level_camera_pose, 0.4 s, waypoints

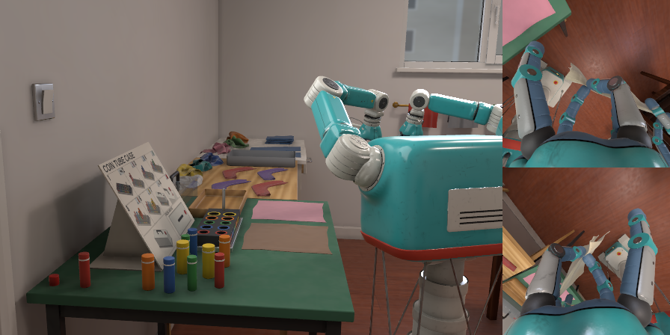R 599 285 1839, -10 97 23, 14 25 -96, 0, tips 0 -10 120, 75 0 122, 0 1 118, -75 0 122. L 427 287 1757, -4 97 24, -15 -25 96, 0, tips 0 10 120, 75 0 121, 0 -1 118, -75 0 122. Base. Camera 481, 0 19 98, 100 -1 0
R650571710490597523514525404000t500500500i500500500m500500500r500500500 L607572689496597524485475596000t500500500i500500500m500500500r500500500 B500500500

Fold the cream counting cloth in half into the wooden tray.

R650571710490597523514524404000t500528474m500466459 L607572690496597524486475596000t500485491m500520484 B601500500
